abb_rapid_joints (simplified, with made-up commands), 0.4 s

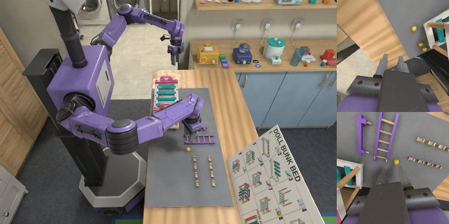R joints 115 39 58 96 -46 -87 48, 530 -184 111, 0 1 -100, 44 -90 0, 33. L joints 133 63 52 106 -39 -105 27, 479 319 190, 0 -1 -100, -66 -75 1, 30. Torso joints 703. Base. Camera 434 -801 926, 0 69 -72, 100 -1 -1
T_ROB_R: MoveAbsJ [115.1,38.8,57.8,95.7,-46.1,-86.8,47.6], v10, fine, tool0;
T_ROB_R: g_MoveTo 32.8;
T_ROB_L: MoveAbsJ [133.2,63.3,51.7,106.0,-39.0,-104.6,27.3], v10, fine, tool0;
T_ROB_L: g_MoveTo 29.7;
Set_torso [703.4];
Set_base [0.0,0.0,0.0];

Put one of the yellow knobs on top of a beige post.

T_ROB_R: MoveAbsJ [109.8,40.7,56.1,96.4,-53.5,-81.2,42.1], v150, fine, tool0;
T_ROB_L: MoveAbsJ [133.2,63.3,51.6,106.1,-39.1,-104.6,27.4], v10, fine, tool0;
